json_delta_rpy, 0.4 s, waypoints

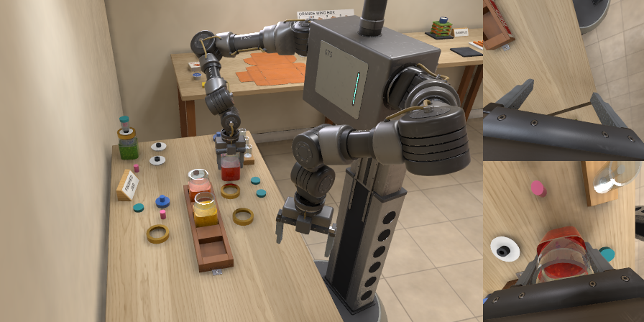R 345 -304 912, 0 0 -100, -95 31 0, 74. L 430 311 1093, 0 0 -100, -68 73 0, 110. Base. Camera 889 882 1832, -37 -74 -57, -90 44 1

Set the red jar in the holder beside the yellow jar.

{"right": {"position": {"x": -4.6, "y": 13.4, "z": 60.0}, "grip": 0.58}, "left": {"position": {"x": 0.3, "y": -0.3, "z": -0.1}, "rotation": {"roll": -0.1, "pitch": 0.0, "yaw": -0.1}}, "base": {"forward": -0.6, "left": 0.0, "turn_left": 0.0}}
